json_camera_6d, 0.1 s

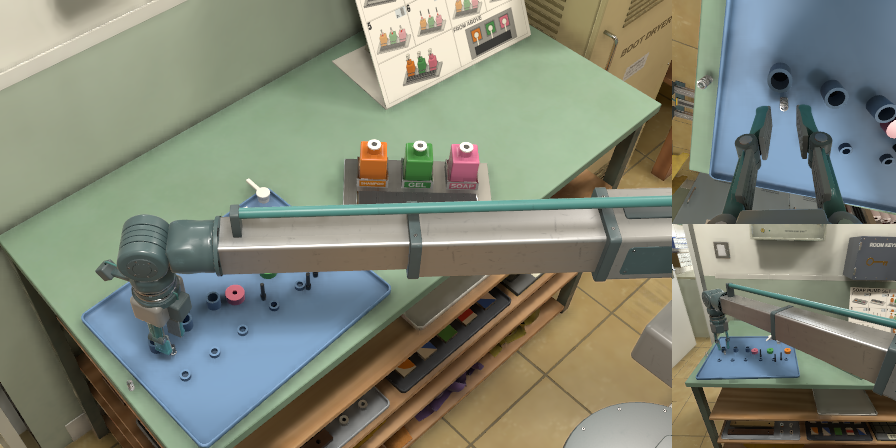R -264 178 1310, -1 64 77, 42 -70 58, 24. Base. Camera 1184, 1 -63 -77
{"arm": {"position": [-0.264, 0.178, 1.310], "rotation": [-0.906, -0.333, 0.262, 0.423, -0.696, 0.580], "gripper": 0.024}, "base": [0.000, 0.000, 0.000]}

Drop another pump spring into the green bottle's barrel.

{"arm": {"position": [-0.263, 0.189, 1.324], "rotation": [-0.906, -0.333, 0.262, 0.423, -0.696, 0.579], "gripper": 0.024}, "base": [0.000, 0.000, 0.000]}
